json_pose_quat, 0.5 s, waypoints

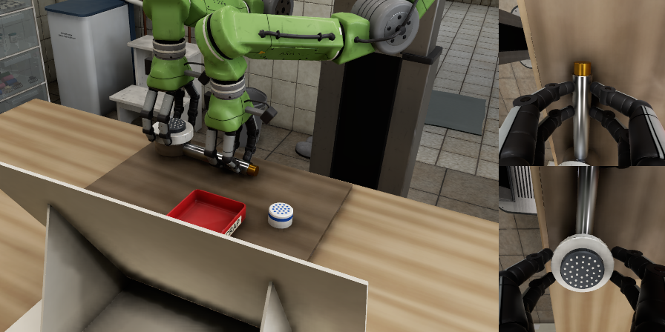R 432 -245 921, 0 0 -100, 100 10 0, 74, tips 18 -44 146, 18 46 147, -18 45 147, -18 -45 147. L 434 -101 894, -16 0 -99, 99 -1 -16, 17, tips 18 16 146, 18 -17 145, -18 -16 145, -18 17 146. Base. Camera 1170 334 1383, -76 -41 -51, -50 87 4
{"right": {"position": [0.432, -0.245, 0.921], "rotation": [0.000, 0.673, 0.740, 0.000], "gripper": 0.074, "thumb": [0.018, -0.044, 0.146], "index": [0.018, 0.046, 0.147], "middle": [-0.018, 0.045, 0.147], "ring": [-0.018, -0.045, 0.147]}, "left": {"position": [0.434, -0.101, 0.894], "rotation": [0.057, -0.707, -0.703, 0.056], "gripper": 0.017, "thumb": [0.018, 0.016, 0.146], "index": [0.018, -0.017, 0.145], "middle": [-0.018, -0.016, 0.145], "ring": [-0.018, 0.017, 0.146]}, "base": [0.000, 0.000, 0.000]}

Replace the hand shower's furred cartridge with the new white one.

{"right": {"position": [0.432, -0.246, 0.921], "rotation": [0.000, 0.444, 0.896, -0.001], "gripper": 0.053, "thumb": [0.018, -0.021, 0.143], "index": [0.018, 0.006, 0.137], "middle": [-0.018, 0.006, 0.137], "ring": [-0.018, -0.006, 0.137]}, "left": {"rotation": [0.056, -0.708, -0.702, 0.055], "gripper": 0.002, "thumb": [0.018, -0.007, 0.134], "index": [0.018, 0.017, 0.127], "middle": [-0.018, 0.017, 0.127], "ring": [-0.018, -0.017, 0.127]}}
